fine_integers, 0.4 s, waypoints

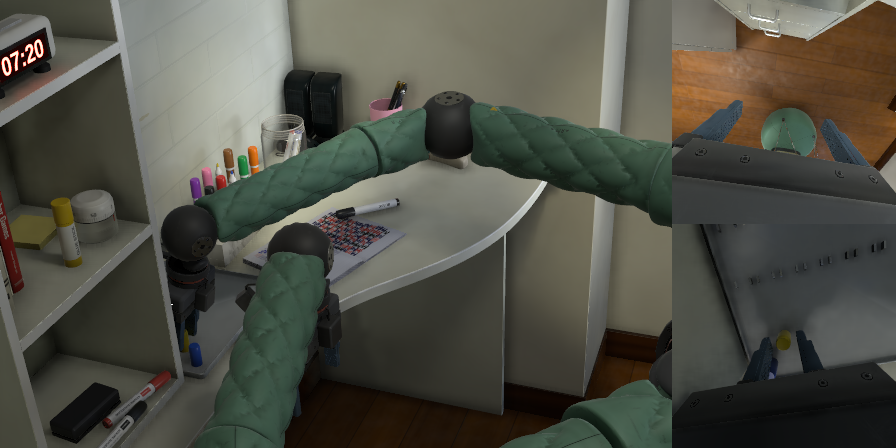R 928 67 784, 20 1 -98, 7 -100 0, 34. L 613 188 865, 0 0 -100, 0 -100 0, 110. Base. Camera 9 1191 1768, 42 -77 -49, -89 -45 -7
92847,6678,78355,-31163,-1055,-3214,3417,61348,18798,86518,-31409,-7,35,11000,0,0,0

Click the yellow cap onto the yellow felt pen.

92903,6665,78089,-31157,-1046,-3232,17,61323,18783,86541,-31395,-7,31,11000,-2,2,3
